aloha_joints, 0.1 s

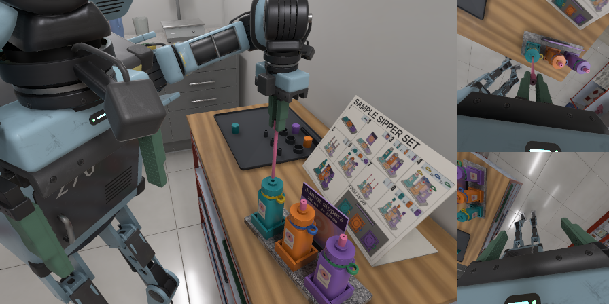R joints 131 37 -73 101 -63 115 -107, 395 -174 458, 0 0 -100, 0 -100 0, 110. L joints 126 52 -85 113 109 -103 122, 411 239 349, 1 -1 -100, 85 -52 1, 12. Torso joints 477. Base. Camera 587 -290 658, -40 71 -57, 88 48 -2
[2.199, 0.900, -1.483, 1.966, 1.897, -1.796, 2.132, 0.11, 2.287, 0.637, -1.277, 1.756, -1.094, 2.013, -1.862, 1.00, 0.477, 0.000, 0.000, 0.000]

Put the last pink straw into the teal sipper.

[2.193, 0.905, -1.485, 1.971, 1.892, -1.792, 2.131, 0.00, 2.287, 0.637, -1.277, 1.756, -1.094, 2.013, -1.862, 1.00, 0.477, 0.000, 0.000, 0.000]
